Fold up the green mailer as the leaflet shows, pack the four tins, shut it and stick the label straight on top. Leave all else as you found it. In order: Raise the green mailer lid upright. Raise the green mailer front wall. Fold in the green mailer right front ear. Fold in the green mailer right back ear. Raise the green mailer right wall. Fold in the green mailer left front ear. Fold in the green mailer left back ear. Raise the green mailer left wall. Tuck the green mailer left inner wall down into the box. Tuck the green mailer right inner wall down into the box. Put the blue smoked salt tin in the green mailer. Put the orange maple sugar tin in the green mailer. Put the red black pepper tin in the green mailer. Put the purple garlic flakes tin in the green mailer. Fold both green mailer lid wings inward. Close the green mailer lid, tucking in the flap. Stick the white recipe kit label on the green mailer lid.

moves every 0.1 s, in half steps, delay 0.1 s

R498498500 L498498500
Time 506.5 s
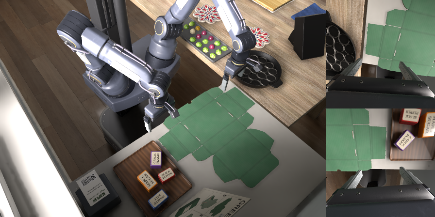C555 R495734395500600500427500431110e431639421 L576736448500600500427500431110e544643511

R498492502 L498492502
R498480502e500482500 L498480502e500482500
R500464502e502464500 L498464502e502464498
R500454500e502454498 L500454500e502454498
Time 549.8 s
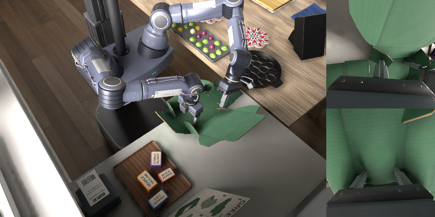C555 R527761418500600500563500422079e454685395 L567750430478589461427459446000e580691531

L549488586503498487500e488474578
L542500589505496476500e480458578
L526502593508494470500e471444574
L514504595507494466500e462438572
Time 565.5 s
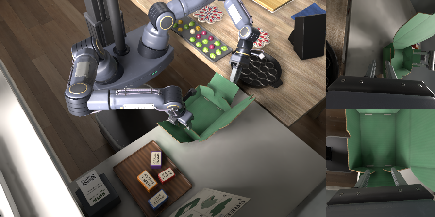C555 R520744399521596516574495433062e429684387 L577741450473572436439435454026e573691562

R502524508503510503500 L487488486e504498489
R500528508503508503500 L487488488
L491492494
hold
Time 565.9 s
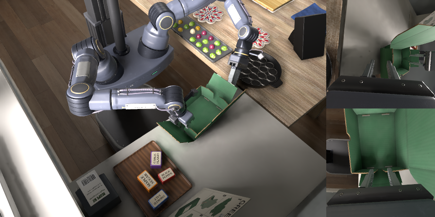C555 R520746401521596516570496429038e430685387 L575739447473572436439435454036e573690561

L498498500
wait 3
R496518501503502503484 L495498495500500498514
R496522501 L490496490497498497500
R496526501503500505500 L487494486497498497500
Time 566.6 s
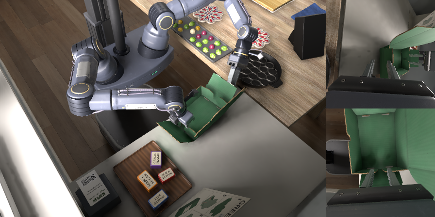C555 R520746401521596517570498429037e430685387 L574739446474571435439436454036e573689560

R496528501503500505500 L487494488497498497500
L492496491
hold
hold
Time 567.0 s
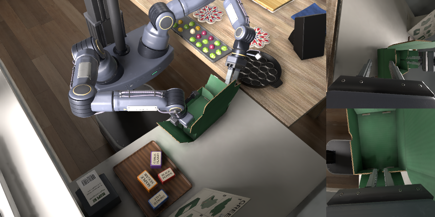C555 R520748401519596518570500429019e431686387 L573738445476571434438436454050e573688560

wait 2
L480494482497498497500
L461490463492498491500
L453494455491496488500e502470471
L454502457491494488500
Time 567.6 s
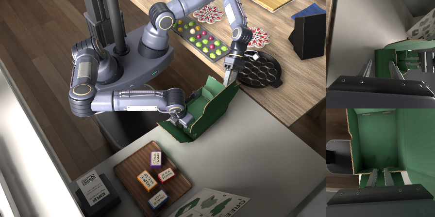C555 R520748401519596518570500429019e431686387 L568737440479570431436437456050e573683556

L459512460492490481500
L469518468495490477500
L478514482499492478500
L489508494502494481500
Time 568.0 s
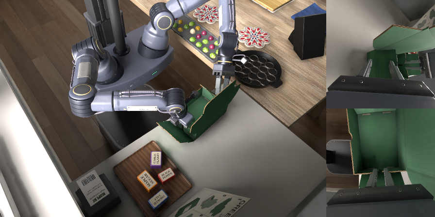C555 R520748401519596518570500429019e431686387 L561740432494568427431444454049e569665544

L494506499503494483500e462428449
Re502514498 L494506499503494485500e470448455
L491512498506492482500e496490472
L491514498511490475500e519524482
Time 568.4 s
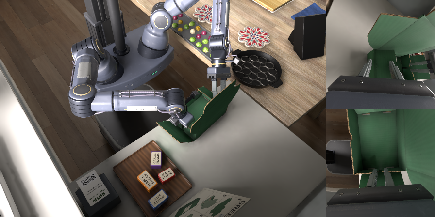C555 R520748401519596518570500429019e431687387 L560741431506570428427454449050e563654535

L494514499513488473500
L496512499516488472500
L496516499519488473500
L491520498519488475500
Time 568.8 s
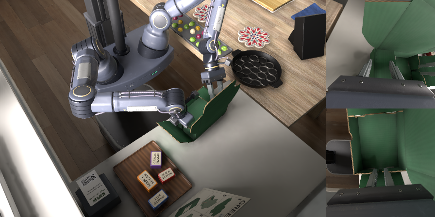C555 R520748401519596518570500429019e431687387 L559744431525573437425474440050e566658528

L491516498515492483500
hold
L500502502
hold
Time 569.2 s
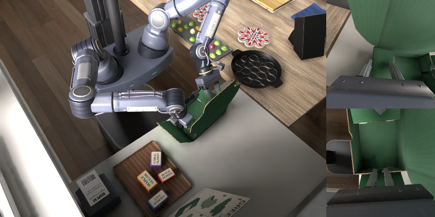C555 R520748401519596519570500429019e431687387 L558746430535575444426487435050e566659521

hold
hold
L505506503507496492480
L508514507514492487500
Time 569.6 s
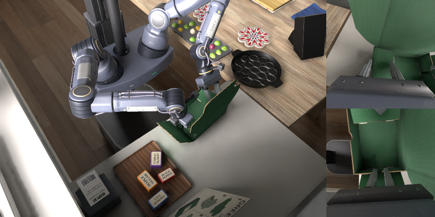C555 R520748401519596518570500429019e431687387 L558747431536575445426487434050e566659520

L509516506517490482500
L510518508517492482500
L508522507514494487500
L508528507510494492500
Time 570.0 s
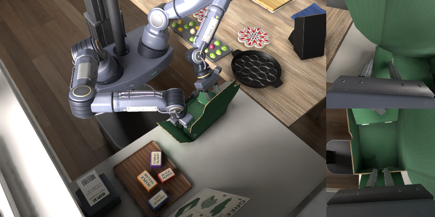C555 R520748401519596519570500429019e431687387 L560750432548576456429503430032e565660511

L505532503507496494500
L505532503505498495500
L501520504
L501510504
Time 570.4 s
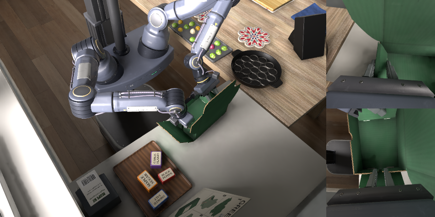C555 R520748401519596519570500429019e431687387 L561755432551576460431509428031e566663507

hold
L501506504502498500500
hold
hold
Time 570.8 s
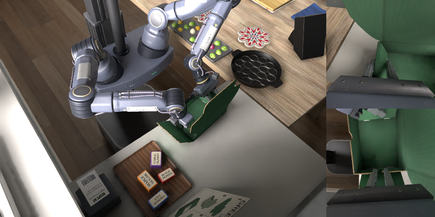C555 R520748401519596519570500429019e431687387 L561755432552576460431509428031e566664507

L508504507502498498490
L512502510501498496490
L514500509501498496490
L512498508
R496514501 L508496507
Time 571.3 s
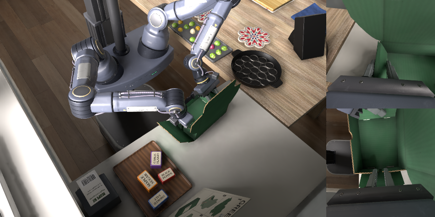C555 R520748401519596518570500429020e431687387 L562755432552575459431509428031e566664508

L508496507503496497490
L505496505503496497490
L505496505503498497490
L505498505503498497490
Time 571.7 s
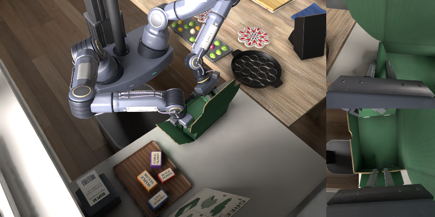C555 R520748401519596518570500429020e431687386 L562754433552575458431509428021e566663509

L503500503503496497490
hold
L502502502
hold
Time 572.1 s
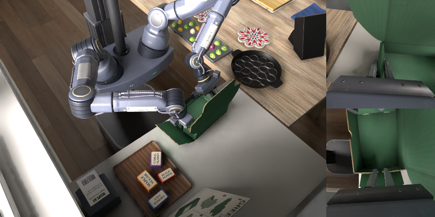C555 R520748401519596518570500429020e431687387 L562754433552574458431508428017e566663509

L502500502503496497493
L502500502503496497504
L500500500503496497504
hold
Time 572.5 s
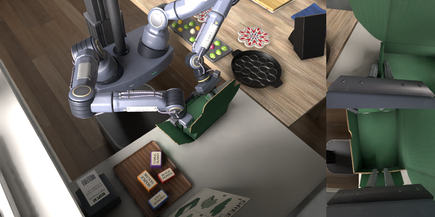C555 R520748401519596518570500429020e431687387 L563754433553574459431509428014e566663509

L500502500
L500512500
L502524502504498499500
L502528502504498499505
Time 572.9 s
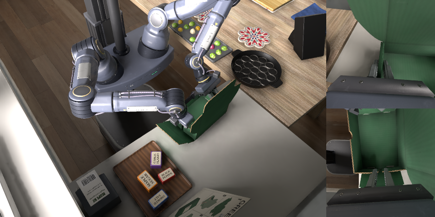C555 R520748401519596518570499429020e431687387 L563755434553574458431509428016e567664509

L503534503
L503536503
L503538505
L505536503
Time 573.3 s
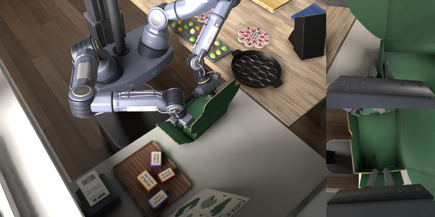C555 R520748401519596518570499429020e431687386 L563758434550576459430508429016e567665508

hold
R500500500500500500500 L502498500500500498500
hold
L502498498
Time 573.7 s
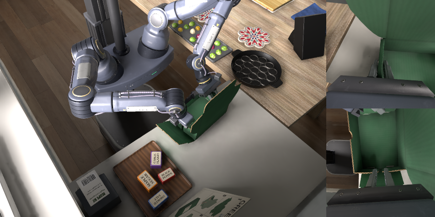C555 R520748401520596518570499429021e430687387 L563758434549577459429507430015e567664509

hold
hold
L500506500499498494508
L500512500498496492500
L500518502
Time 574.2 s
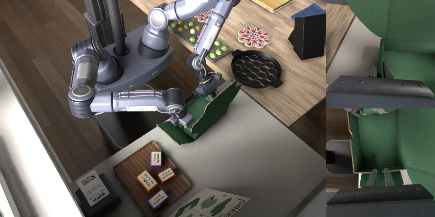C555 R520748401520596518570499429021e430687387 L563758433549577459429508430014e567664509

L500524502498494490500
L503528503499494488500
L501532504499492488508
L501534504
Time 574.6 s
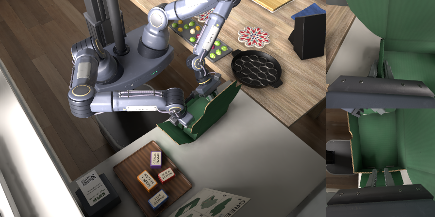C555 R520748401520596518570499429021e431687387 L563758434550576459429509430016e567665508

R500500500500500500500 L500500500500500500500
hold
L502498498497500495508
hold
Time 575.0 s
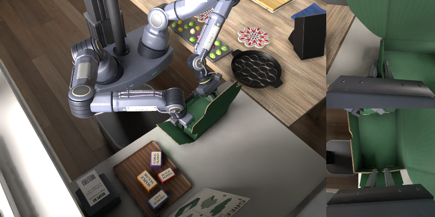C555 R520747400520596518570499429022e430687387 L563758433549577460429509430015e567664509

hold
L498502500499500496490
hold
L498500500
L498500500498498498500
L498498500
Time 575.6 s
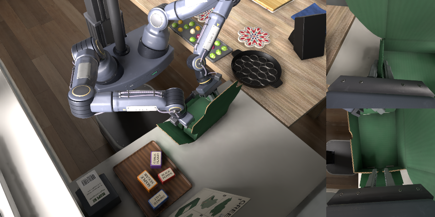C555 R520747401520596518570499429022e430686387 L563758433549577459429508430013e567664509

L500498502501500496494
L500498500501498494494
L500500502503498493495
hold
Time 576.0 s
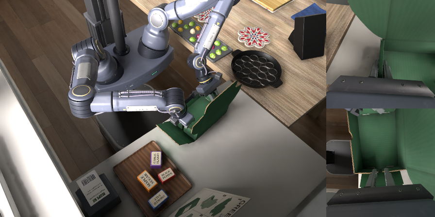C555 R520747401520596518570499429022e430686387 L563757433548577458428506431011e567663510

hold
L502500500
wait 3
L502504502503498493507
L502510502
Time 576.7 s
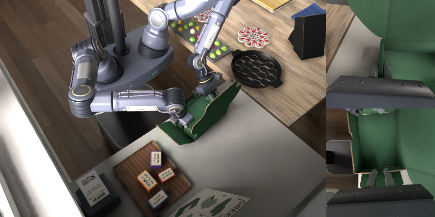C555 R521747401520596518570499429022e430686387 L563758433548577459428508431012e567664510

L502514500501498496507
L500520500
L500524500499498496507
L500526500
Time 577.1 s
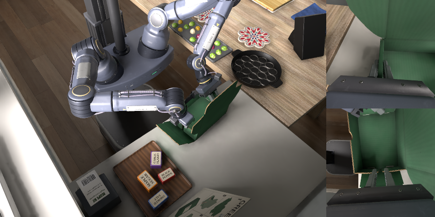C555 R520747401520596518570498429022e431686387 L563758433549577459428508431014e567664509

L500524500499498496507
L502524500
hold
hold
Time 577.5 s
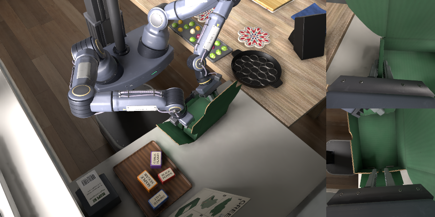C555 R520747401520596518570498429022e431687387 L563759434548578460428508431013e567664509

R498458500500500500528 L502518498493498497504
R496418501500502500500 L501516496487498499500
R491410496502512502500 L503512495484500499500
R481432490504522501500e477466507 L503510495484500499500
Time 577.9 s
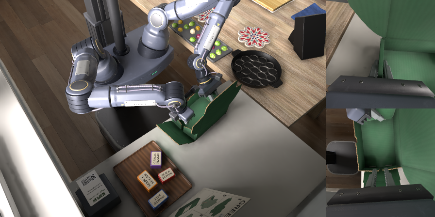C555 R520735400521596517567499426031e429679389 L562759433546578457429503430012e568665511

R472460485504530501500e466478503 L503510497487502497504
R470480486504536501500e462482502 L503510497493502495504
R470492486504536501500 L504512499
R470496484504536501500
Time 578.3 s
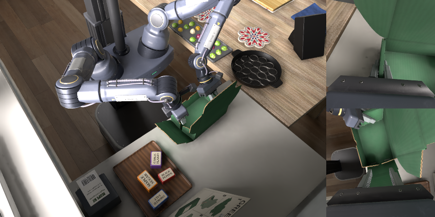C555 R514729397524596515548502412050e422675389 L562758433545577455428501430010e568665512

R468498482505536503500
R468496482505536503500
R470496484504536501500
R470496484504538501500e465486508
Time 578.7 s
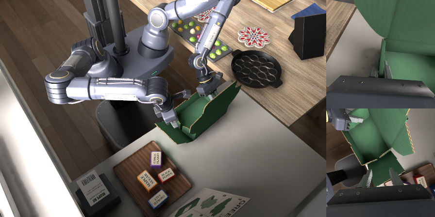C555 R507729393526596512522506403050e414671391 L562758433545577455429501430010e568665512

R470496484504536501500
R472498484506534501500 L506512499
R486504481512532497500 L513512495495502495500
R500510480519532492500 L523512493495504495500
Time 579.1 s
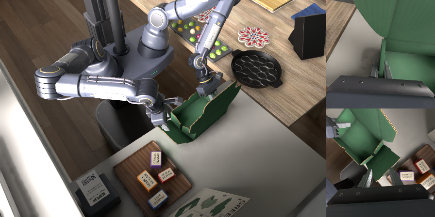C555 R502728390528595509500510400050e408668392 L562758433545577454428501430010e568665512

R508514478522532487500 L532512489495504495500
R508512478520530488500 L534512489494504493500
R509512478520530488500e483532489 L533510491495504495504
R509512476522530487500 L535510491495504495500
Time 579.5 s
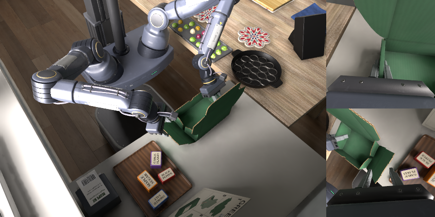C555 R504732384540590516476527407050e404674391 L567758430543577453426500433010e569664513

R507512476522530487500 L533510491495504495500
R508512478520530490500 L533510491494506493500
R507514476522530489500 L535510491
R509512476522530487500 L533510491495504495500
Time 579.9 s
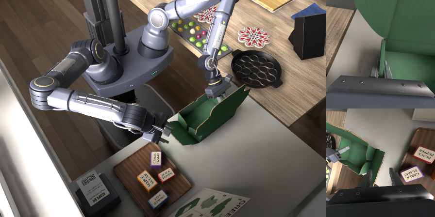C555 R505734379552583520460544420050e400680389 L572758428542577451424500435010e569664514

R509512476522532487500 L533510491495506495500
R507510476520530488500 L533510491495506495500
R507512476520530488500 L533510491495504495500
R509518478518528490500 L531510491495504495500
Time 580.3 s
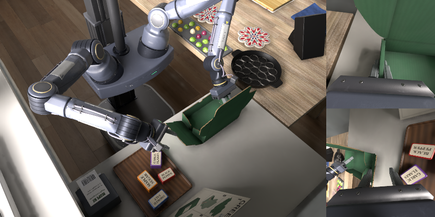C555 R507737373563575520449560438050e397685388 L577758426540577450422500438010e569664515

R517544494513518493500e498538492 L522512495
R522566509e512546487 L514516499
R517550513
hold
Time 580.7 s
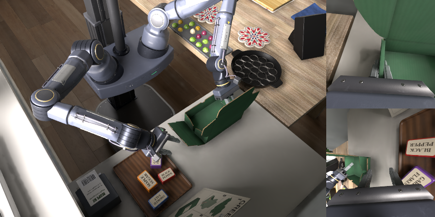C555 R510747373567572519446565446050e398692386 L579758425539577450421500439010e569664515

hold
hold
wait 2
R503498503
R505498503
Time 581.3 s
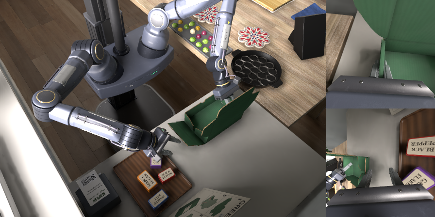C555 R510748373567572519446565446050e398692386 L579758425540577449421500439010e569664515

hold
hold
hold
R516494519500502500500
R532486534
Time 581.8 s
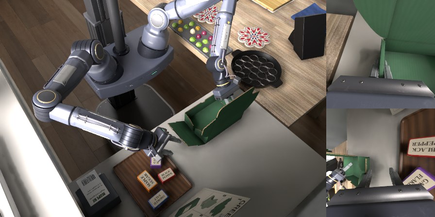C555 R511747373567572519446565446050e399691386 L579758425539577449421500439010e569664515

R543474540
R544464535498502498500
R547462537496502499500
R549466537493502497500e536466505
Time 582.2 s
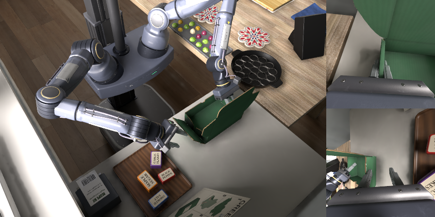C555 R520742381568571517445564447050e406684387 L579758425540577449421500439010e569664515

R554476540491504494500e538468506
R558484543488506492500e545462509
R560496542484508493500
R555508539480508494500
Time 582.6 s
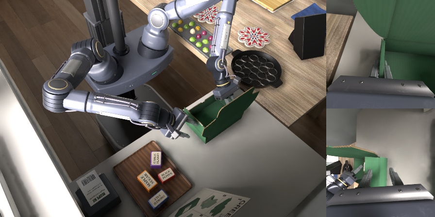C555 R531737389571570509446562444050e416675389 L579758425540577449421500439010e569664515

R539514528479508498500
R525516519476510501500e573412556
R516514515474510503500e578412569
R511512512475510507500e569434563
